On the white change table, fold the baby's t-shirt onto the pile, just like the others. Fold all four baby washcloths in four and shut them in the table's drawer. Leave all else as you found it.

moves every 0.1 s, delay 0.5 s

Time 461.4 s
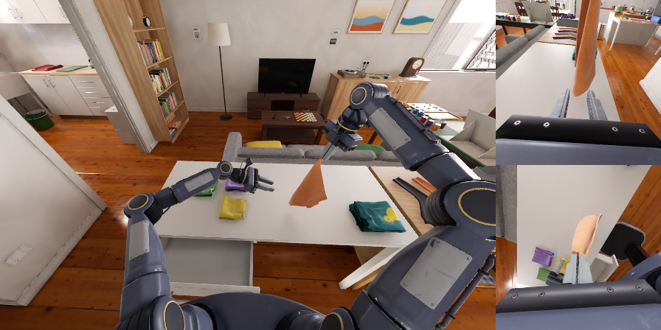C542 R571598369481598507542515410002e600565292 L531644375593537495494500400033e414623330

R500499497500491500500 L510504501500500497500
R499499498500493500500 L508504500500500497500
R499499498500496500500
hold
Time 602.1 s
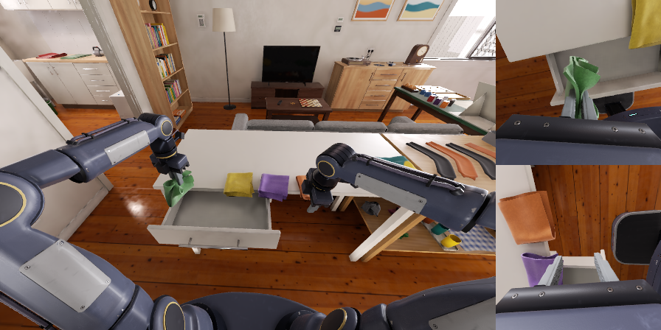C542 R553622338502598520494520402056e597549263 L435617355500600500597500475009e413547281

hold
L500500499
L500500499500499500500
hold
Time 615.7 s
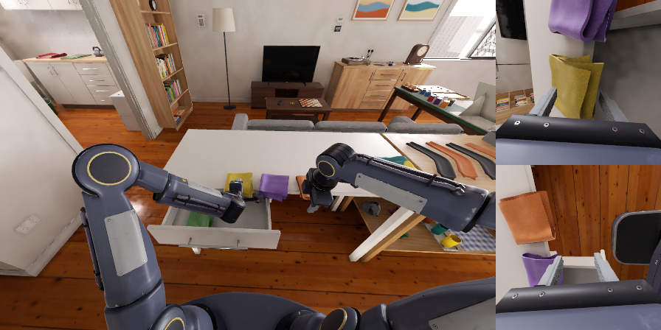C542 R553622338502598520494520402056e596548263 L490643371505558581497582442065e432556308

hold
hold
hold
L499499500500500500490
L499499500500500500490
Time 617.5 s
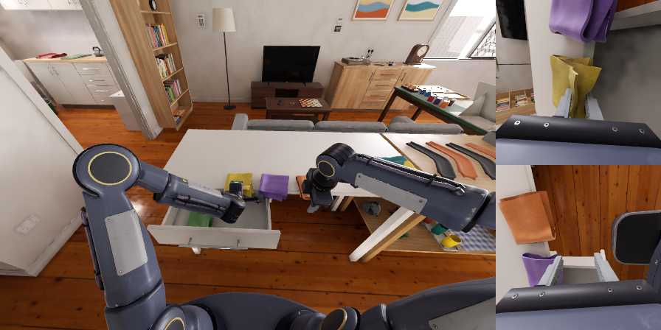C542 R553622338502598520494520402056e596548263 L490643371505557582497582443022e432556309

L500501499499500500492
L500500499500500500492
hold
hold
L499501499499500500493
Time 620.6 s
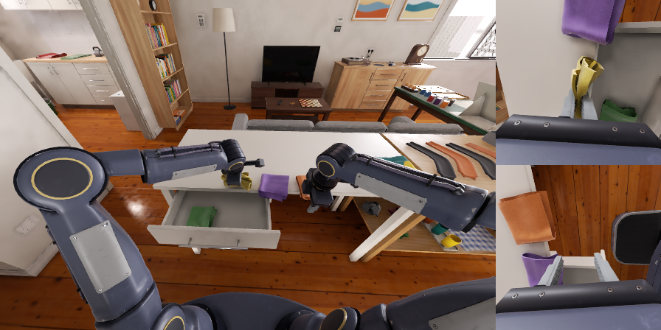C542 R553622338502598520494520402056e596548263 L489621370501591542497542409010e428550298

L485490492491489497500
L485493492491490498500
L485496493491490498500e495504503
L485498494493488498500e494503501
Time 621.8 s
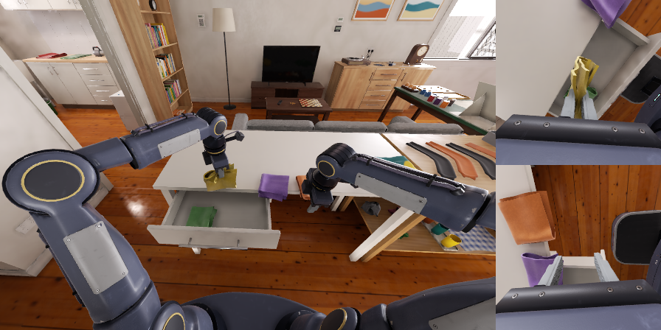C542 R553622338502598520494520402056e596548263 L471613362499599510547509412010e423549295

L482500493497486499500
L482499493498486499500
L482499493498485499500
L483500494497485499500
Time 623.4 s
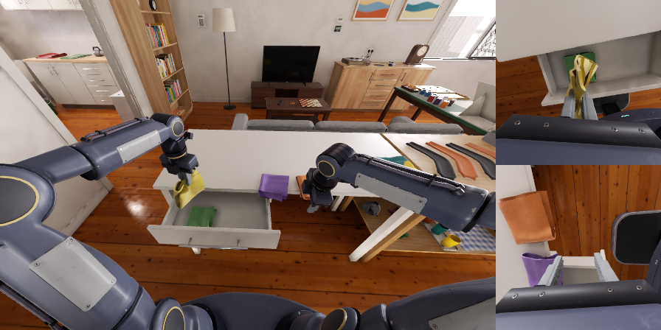C542 R553622338502598520494520402056e597548263 L441618354500600499597500476010e417545281

hold
hold
hold
hold
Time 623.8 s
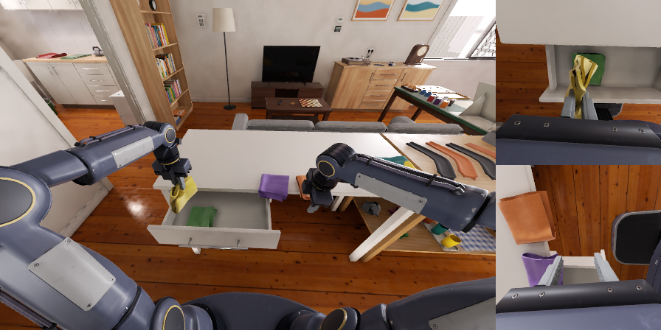C542 R553622338502598520494520402056e597549263 L435622354501600499600499493010e417545280

hold
hold
hold
hold
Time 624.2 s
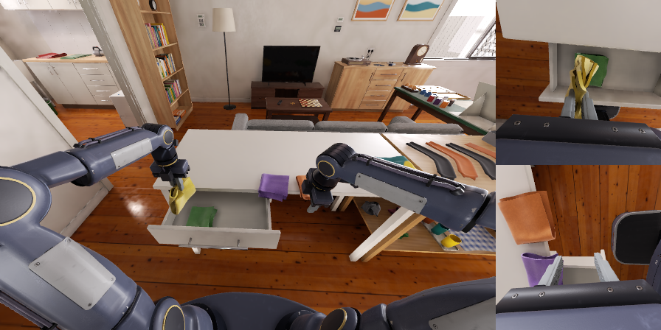C542 R553622338502598520494520402056e597549263 L435623354501600499600499494010e416545281

hold
hold
hold
hold
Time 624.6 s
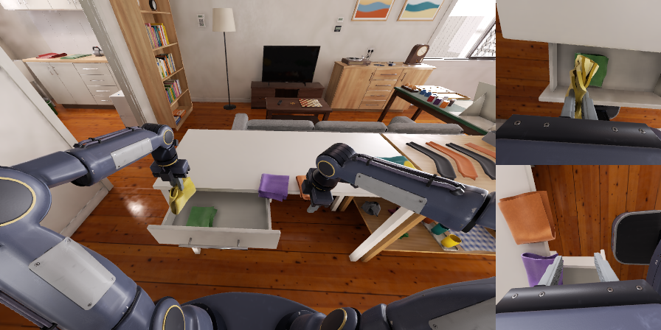C542 R553622338502598520494520402056e597548263 L435623354501600499600499494010e416545281

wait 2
L500500499
L499503499501498500500
L498508499501497501500
L498512500500496501500
L498515500500495501500
L498517500501495501500
L499517499501495501500
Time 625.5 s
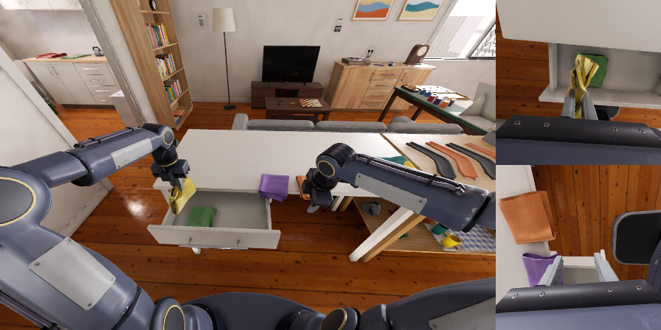C542 R553622338502598520494520402056e596549263 L435623354500600499600499495010e416545280

L499517499500495501500
L499517499500494501500
L499517500501494501500e496505507
L500516500501495501500
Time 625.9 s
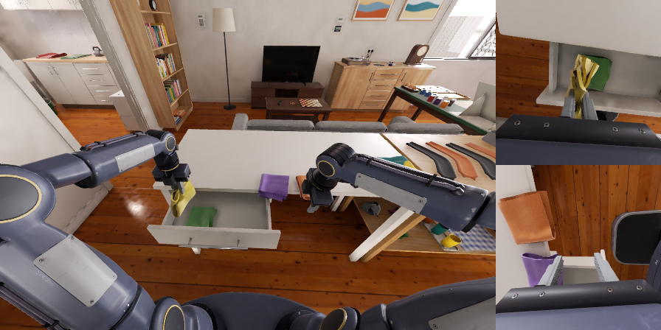C542 R553622338502598520494520402056e597548263 L434631354499600500600501501010e416546282

L500517499501496502500
L500517499501497503500
L500517499500498503500
L501517499500499504500
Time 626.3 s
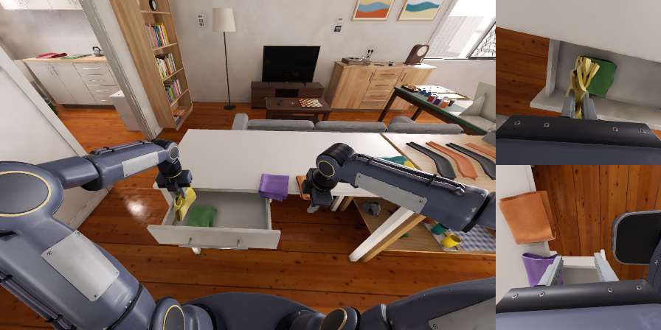C542 R553622338502598520494520402056e596548263 L433639355497600500600503509010e415548285

L502516499501500505500
L503514499501500505500
L507510499500501507500
L511508498500502509500
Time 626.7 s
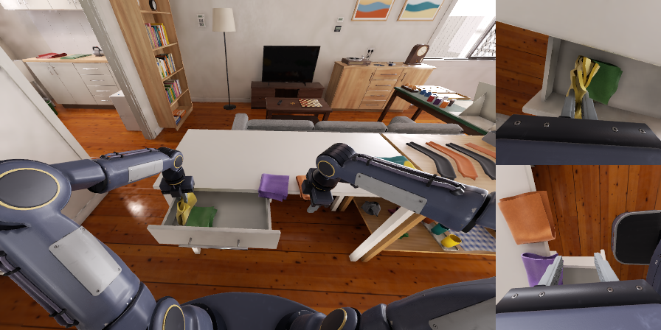C542 R553622338502598520494520402056e596548263 L433646355494600500599506511010e415550289

L514506499500503509500
L515507498500503509500
L514508498500503509500
L513508498499504508500
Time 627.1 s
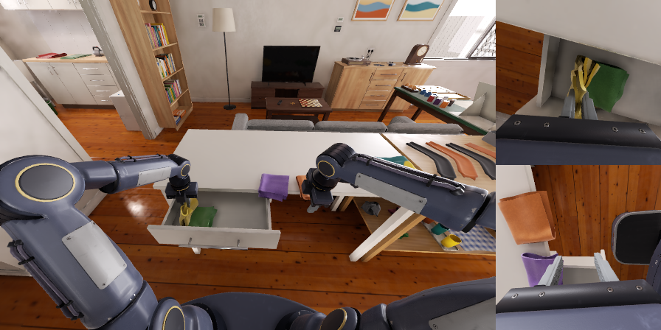C542 R553622338502598520494520402056e597548263 L435652354486599501599514510010e417551294

L513508499499504508500
L513509499499504508500
L512510499499504507500
L511511499499503507500
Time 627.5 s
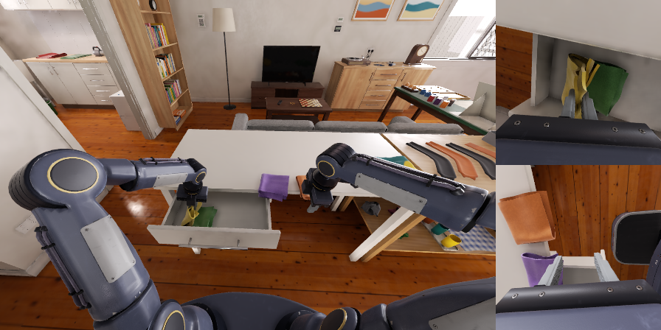C542 R553622338502598520494520402056e596548263 L442656354472596502596527505010e423552300

L510511498499503508500
L509510498500503508500
L508509499500503506500
L506507499499502504500
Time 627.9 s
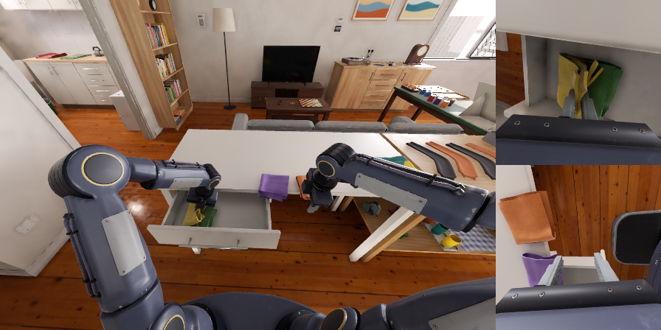C542 R553622338502598520494520402056e596548263 L448661354463593502593537499010e430555306

hold
L500500499500501501500
hold
L500500499
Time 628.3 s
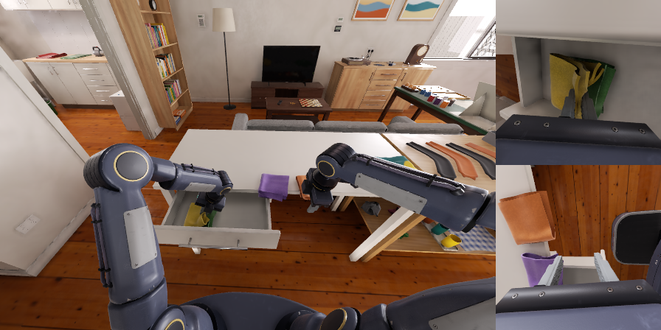C542 R553622337502598520494520402056e596548263 L452666353454589503589546495010e437558313

L500500499500500500520
L500498499
L500496499
L502495499
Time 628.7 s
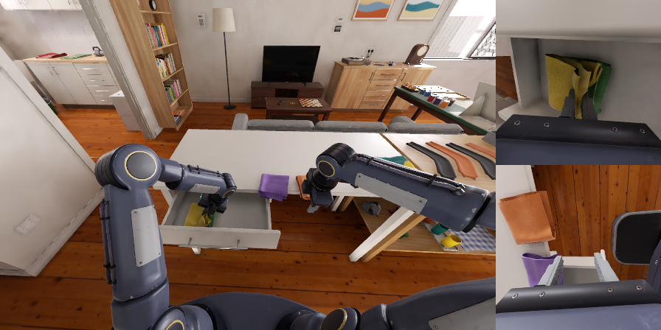C542 R553622337502598520494520402056e596548263 L452666353453588503588547494010e438559314

L503495500
L503496500
L503495499
L506490499
L510484499e500497497
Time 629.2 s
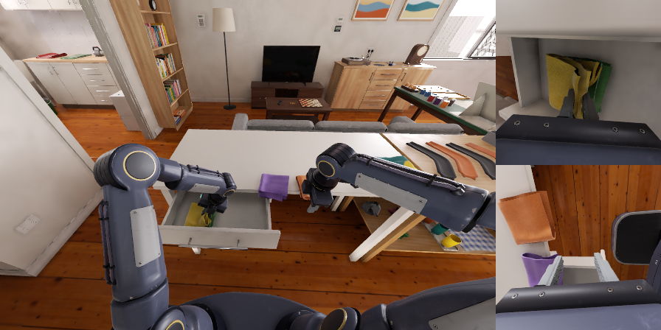C542 R553622337502598520494520402056e596548263 L453665353453588503588547495030e438559313

L512479498
L510477498
L506484499
hold
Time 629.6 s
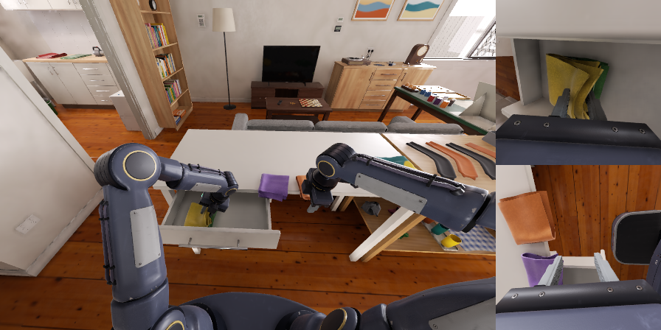C542 R553622337502598520494520402056e596548263 L455662353453588503588547494030e439558312

hold
hold
hold
hold
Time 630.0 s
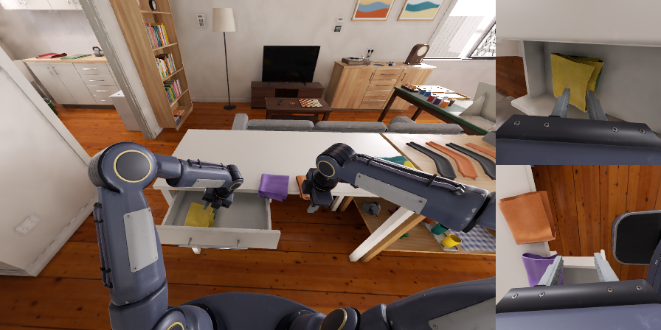C542 R553622338502598520494520402056e596548263 L459654353453588503588547495030e439555310

hold
R499499499500496499500 L500496499500500499500
R498499500501491498500 L500492499500500498503
R498499500502487497500 L500488498501500498500
R497500500501485496503 L500486498501500497505
R496499500501484496500 L500485498501500497500
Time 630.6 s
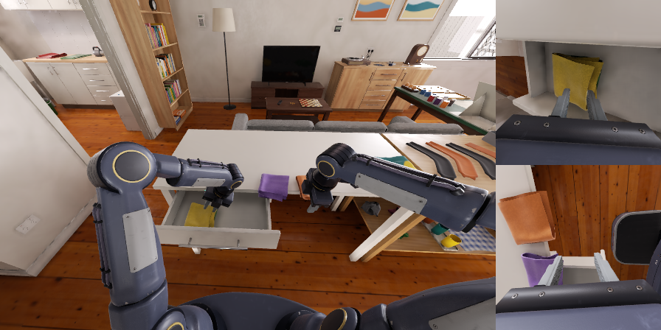C542 R553622337502598520495520402056e596548263 L459654353453588503588547494030e439555310

R496499500502483496500e505504503 L500486499500500497500
R497500499502483496500e506505503 L500486498500500497500
R497500500501483496500 L499486498501500497503
R496499500501483496500 L499487498501500497500
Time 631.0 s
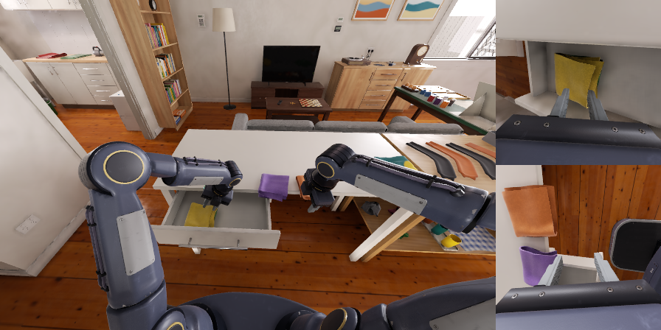C542 R552622338502598522513521403056e597549264 L459650353456590504590544495035e437553306

R496499500502483496500 L499488498500500497500
R496499500502483496500 L499488498500500497500
R496499500502484496503e506506506 L499488498501500496503
R496500500502484495500 L498488498501500496500
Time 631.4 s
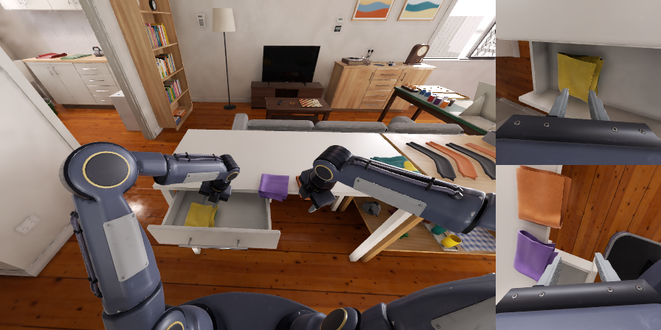C542 R551622338502597524539521410059e599551265 L459644352460592505592540495038e434550302

R496500500502484494500 L497489497501500497500
R496500501502483494500 L495489498501500497500
R496500501502483494500 L493489498501500496503
R496500501502484494500 L490489498500500496500
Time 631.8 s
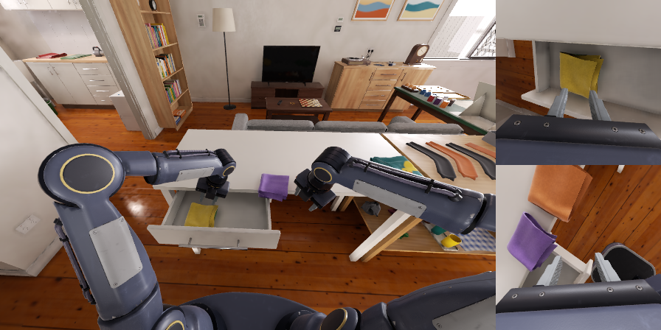C542 R549622339501596528564520426059e601552266 L458638352466594506594534495041e431548297

R495499500502484494500e503505506 L488489498500500496500
R495500501503484494500e504506507 L486490498501500496500
R495501501503484494500 L485490498501500496503
R495500501502484494503 L483490498501500496500
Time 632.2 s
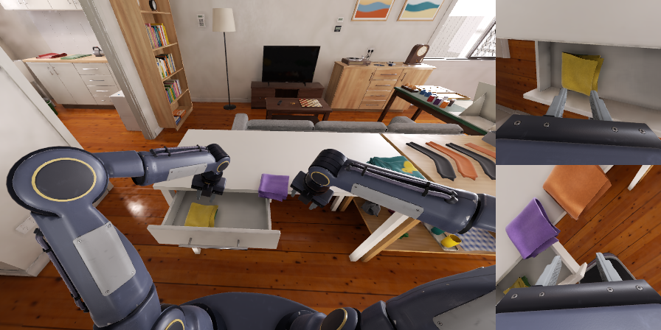C542 R548622340503595531581516443062e602554268 L456634351470595507595530495044e428546292

R495500501502484494500 L482491498501500497500
R495501501503484494500 L482491498501500497500
R495501501503484494504e503505506 L483492498501500496503
R494501501502484493500e503506508 L483493498500500496500
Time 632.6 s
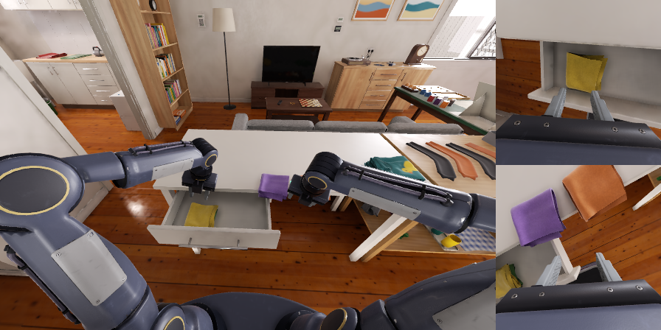C542 R546622340504594535593509465062e603556270 L451629351476597507597524495047e424544285

R495501501502484494500e502505507 L484494498500501496500
R495501501503484493500e502504506 L484494498501500496500
R495501501504485492500 L485494497501500497500
R495502501504486491500 L485495497501500497500
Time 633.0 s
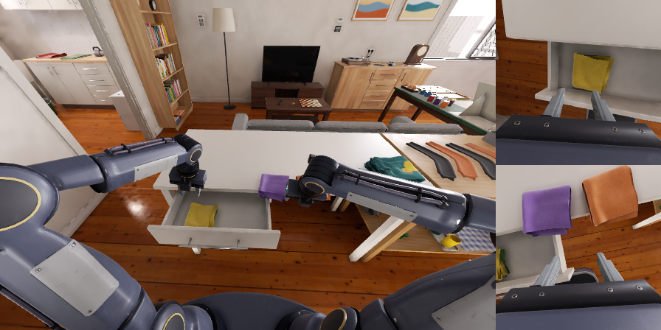C542 R543623341503592539600500493066e604557273 L442625350483598509598518496050e422542278

R496502502504486491503 L485496498500500497503
R495503502505486491500 L484496498500500497500
R495503502505486491500 L485496497500500497500
R495503501505486491500e498503507 L485496497500500497500
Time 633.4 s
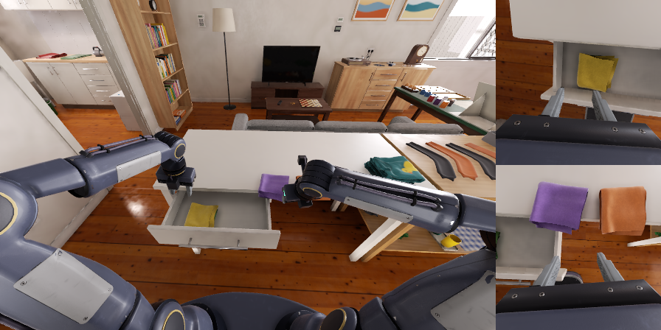C542 R541624342503590544599490514066e605559275 L436623350487599509599513495050e420542273

R495504502505486491500e499504508 L485497497500500497500
R495505502505486490500e497502508 L485497497501500497500
R495505502504487490500e497502508 L485497497501500497500
R494505502504486491503 L486497497500501497500
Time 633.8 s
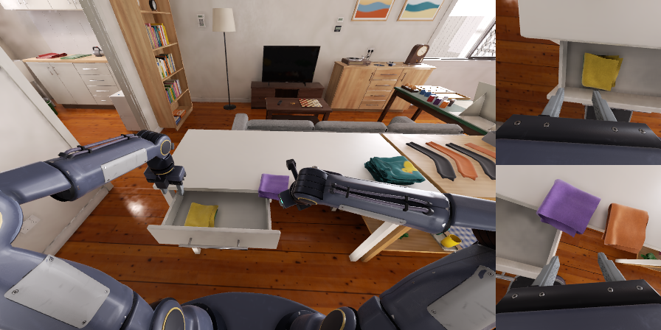C542 R539625343506586550591475533069e604559278 L429622349492599509600508495053e419541270

R494505503505486491500 L486497498500501497503
R494505503505486491500 L486497498500500497500
R494505502505487491504 L486499498500500497500
R494506503505487490500 L487499498500500497500
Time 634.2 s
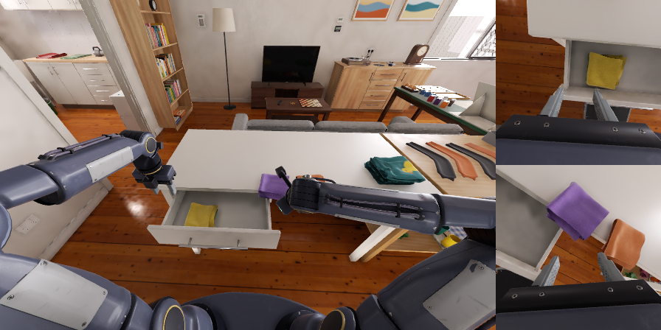C542 R537628345507581558575458550069e603560281 L422620348498599510600503495053e419541267

R494506503505487489500 L487499498500500497500
R494506504506488489500 L488499498500500498500
R494507505507489488500e493506518 L488500497500500498500
R494508506507490488500 L489499498
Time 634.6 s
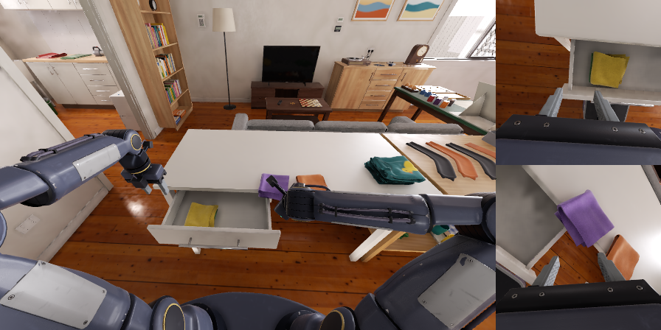C542 R534630346505576564559446560073e602560284 L417620348502599510600499494056e418541266

R494508507507490488503 L489499498500500499500
R493509507507489488500 L489499498500500498500
R493509507507490488500 L489500498
R495508507505492490500 L491500499500500499500
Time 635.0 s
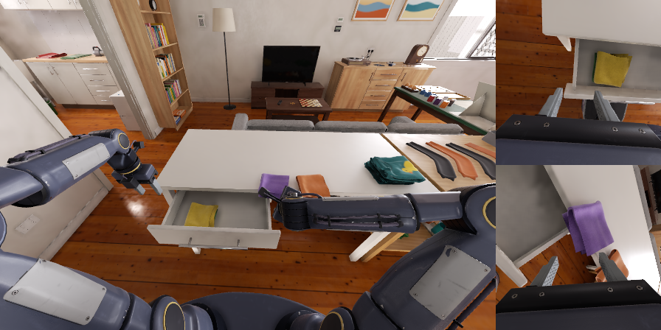C542 R531633349505569572536432564073e599562290 L411620347506599510600495494056e418541266

R496506505504494493500 L495499499500500499500
R498503502502496496500 L498499499
R500500499
L500499499
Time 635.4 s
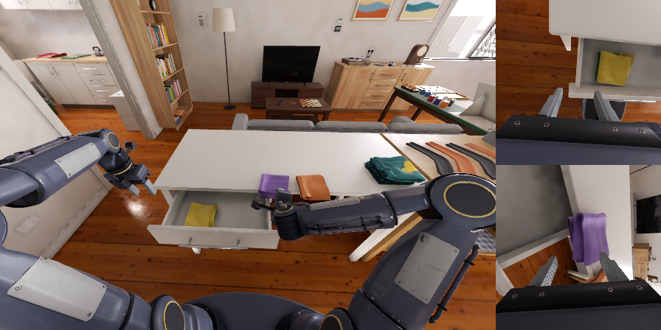C542 R528638353505560580510420559076e594565298 L405620347508599510600492494056e417542267

hold
R501500500500500500503
R501503502
R501506505501501500505
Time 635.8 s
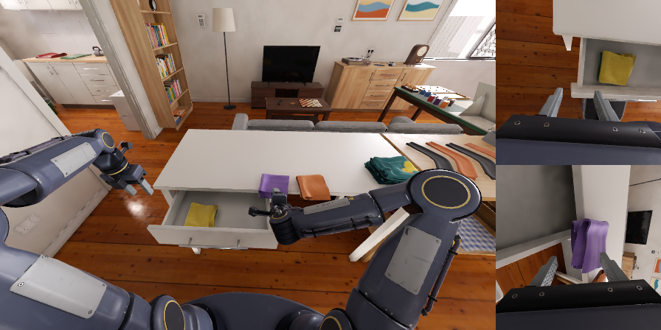C542 R527639354504558581503418558076e593567301 L404620347509599510599491494056e417542267

R501508508
R501509510500500501504
R501508512
R501506513
R501503513e502508505
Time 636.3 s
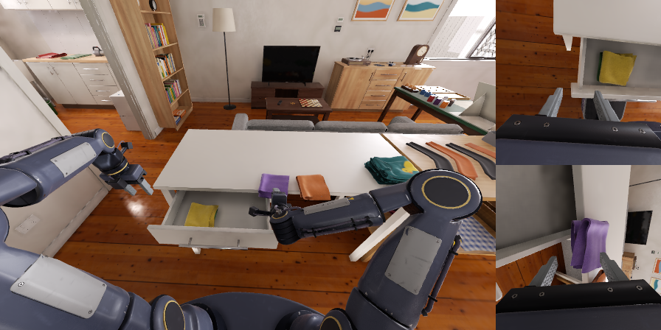C542 R528641355505557582503418557080e592568302 L404620347509599510599491494056e417542267

R501500513e502507504
R502499514501500500500
R502499514
R501499511
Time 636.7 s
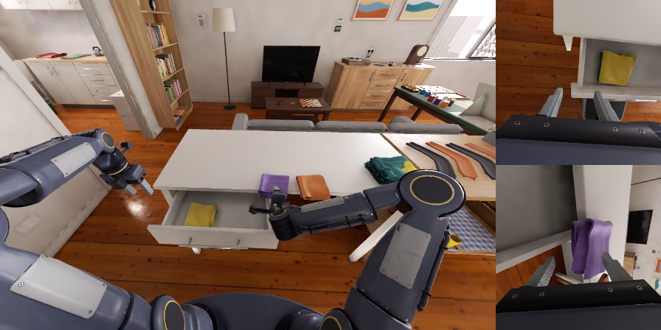C542 R528644360505558582504418558084e593572305 L404620347509599510599491494056e417542267

R501499508
R500499504500500500500
hold
hold
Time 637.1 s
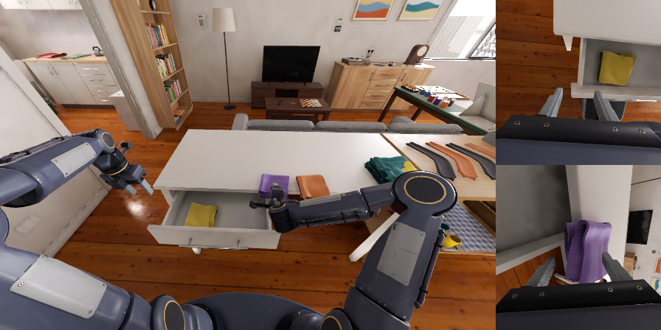C542 R528645367505557582504418557084e594574307 L404620347509599510599491494056e417542267

hold
R501499499500500500478
hold
hold
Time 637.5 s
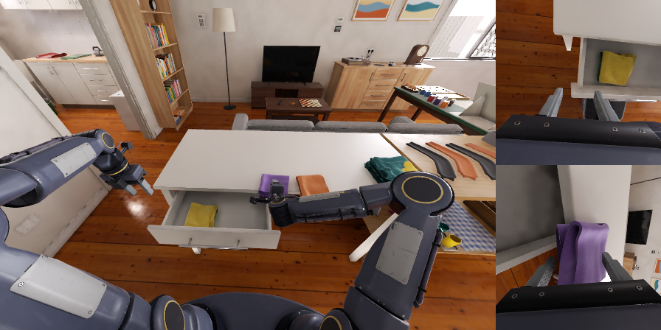C542 R528645369505557582504418557084e593574307 L404620347509599510599491494056e417542267

hold
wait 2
R500499500500500500482
R500498500
R500497499500500500478
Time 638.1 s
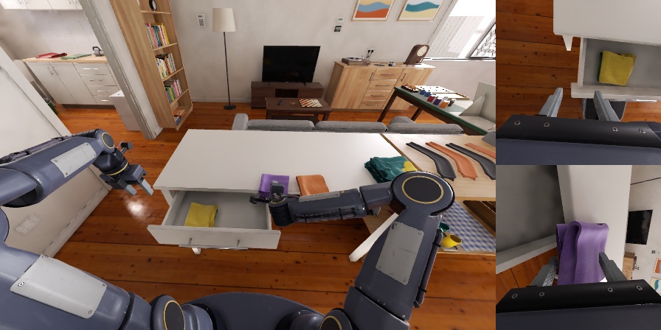C542 R529644369505557582504418557062e593574307 L404620347509599510599491494056e417542267

R500497499
R501498499
hold
R500499498
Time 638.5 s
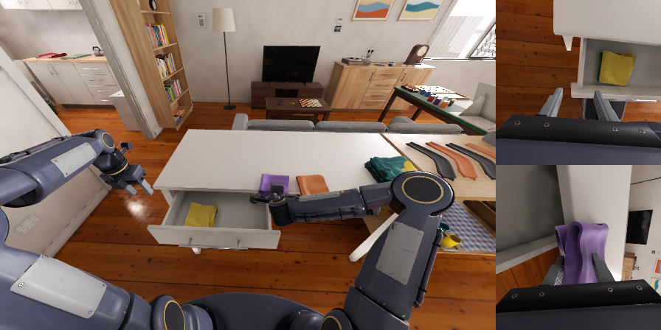C542 R529644370505557582504418557044e593574307 L404620347509599510599491494056e417542267

R500499499500500500490
R500499499500500500490
R501500499500500500491
R501500499500500500491
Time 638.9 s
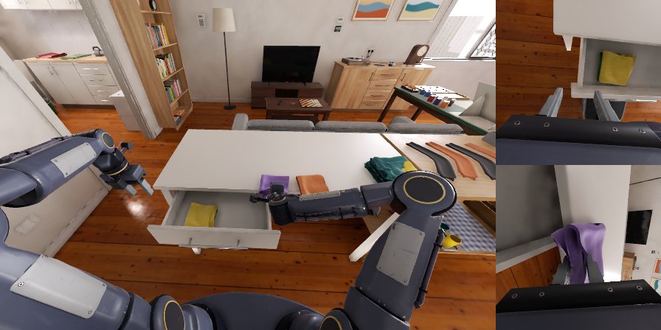C542 R529643370505557582504418557026e593574306 L404620347509599510599491494056e417542267

R501500499500500500491
hold
R500500499500500500494
R500500499500500500494
